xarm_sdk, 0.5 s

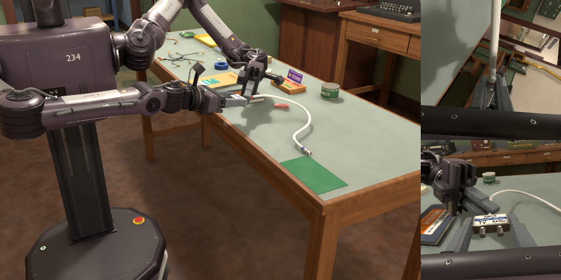R 275 450 881, -8 97 -23, 100 8 0, 54. L 271 489 875, 75 -61 -25, 33 3 94, 10. Camera 1216 -47 1312, -81 35 -47, 41 91 -2
right.set_servo_cartesian([275.4, 449.8, 880.6, 179.9, -76.9, 94.6])
right.set_gripper_position(417)
left.set_servo_cartesian([271.1, 489.4, 874.9, 104.7, 12.9, 54.5])
left.set_gripper_position(80)

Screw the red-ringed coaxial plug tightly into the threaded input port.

right.set_servo_cartesian([274.1, 450.1, 880.7, 180.4, -77.0, 94.4])
right.set_gripper_position(343)
left.set_servo_cartesian([271.3, 489.8, 875.0, 105.3, 13.4, 54.6])
left.set_gripper_position(181)
